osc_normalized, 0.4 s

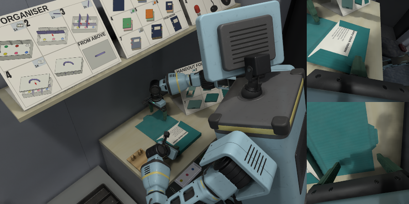R 624 -189 23, -4 1 -100, 97 -22 -4, 110. L 385 7 38, -10 -79 -60, -99 13 0, 0. Base. Camera -24 754 1063, 45 -63 -63, -84 -54 -6

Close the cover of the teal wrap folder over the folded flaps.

[-0.008, 0.016, -0.079, 0.000, 0.000, 0.000, -1.00, 0.000, 0.000, 0.000, 0.000, 0.000, 0.000, 0.99, 0.000, 0.000, 0.000]
